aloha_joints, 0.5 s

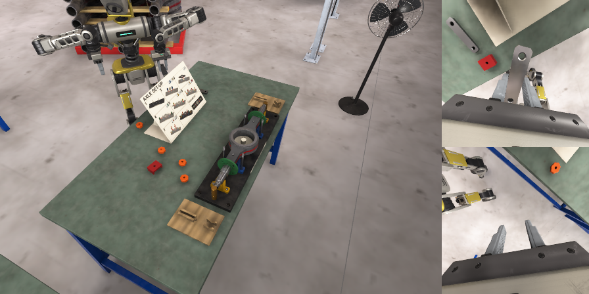R joints 106 49 -81 113 -71 106 -24, 375 -185 1116, 0 0 -100, 100 2 0, 41. L joints 119 48 -110 130 -74 80 77, 324 158 1022, 0 0 -100, 0 -100 0, 30. Torso joints 426. Base. Camera 1849 -65 1933, -63 25 -74, 37 93 1
[2.071, 0.839, -1.918, 2.261, -1.291, 1.393, 1.340, 0.27, 1.856, 0.848, -1.406, 1.967, -1.241, 1.843, -0.412, 0.38, 0.426, 0.000, 0.000, 0.000]

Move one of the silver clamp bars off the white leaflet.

[2.081, 1.265, -1.968, 2.278, -1.396, 1.545, 0.975, 0.00, 1.856, 0.848, -1.406, 1.968, -1.241, 1.843, -0.412, 0.38, 0.426, 0.000, 0.000, 0.000]
